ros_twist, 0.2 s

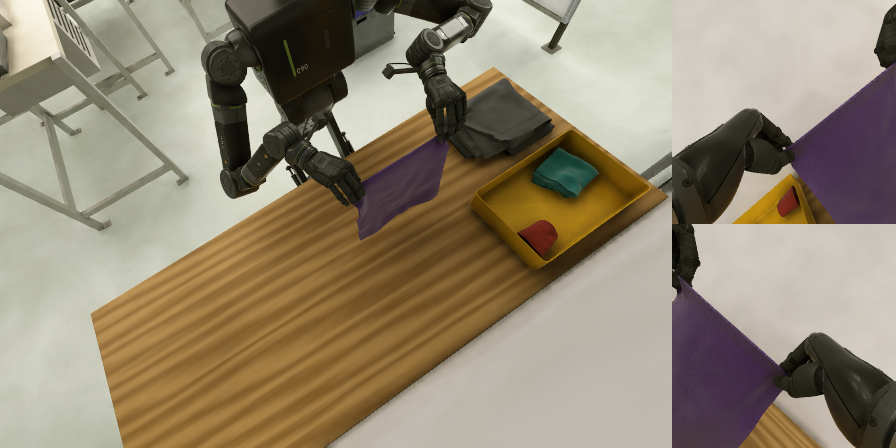R 466 -128 1120, 61 22 -76, 72 26 64, 0, tips 15 38 125, 20 51 126, 4 49 125, -12 46 122, -28 49 109. L 467 124 1133, 60 -22 -77, -72 26 -64, 0, tips 17 -39 125, 23 -52 126, 4 -47 125, -13 -47 121, -27 -49 110. Base. Camera 800 -305 1786, -41 12 -91, 54 83 -14

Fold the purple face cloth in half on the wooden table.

right_twist: {linear: {x: 0.000, y: 0.000, z: 0.000}, angular: {x: 0.00, y: 0.00, z: 0.00}}
right_gripper: {position: 0.000}
right_thumb: {thumb_x: 0.000, thumb_y: 0.000, thumb_z: 0.000}
right_index: {index_x: 0.000, index_y: 0.000, index_z: 0.000}
right_middle: {middle_x: 0.000, middle_y: 0.000, middle_z: 0.000}
right_ring: {ring_x: 0.000, ring_y: 0.000, ring_z: 0.000}
right_little: {little_x: 0.000, little_y: 0.000, little_z: 0.000}
left_twist: {linear: {x: 0.000, y: 0.000, z: 0.000}, angular: {x: 0.00, y: 0.00, z: 0.00}}
left_gripper: {position: 0.000}
left_thumb: {thumb_x: 0.000, thumb_y: 0.000, thumb_z: 0.000}
left_index: {index_x: 0.000, index_y: 0.000, index_z: 0.000}
left_middle: {middle_x: 0.000, middle_y: 0.000, middle_z: 0.000}
left_ring: {ring_x: 0.000, ring_y: 0.000, ring_z: 0.000}
left_little: {little_x: 0.000, little_y: 0.000, little_z: 0.000}
cmd_vel: {linear: {x: 0.000, y: 0.000}, angular: {z: 0.00}}
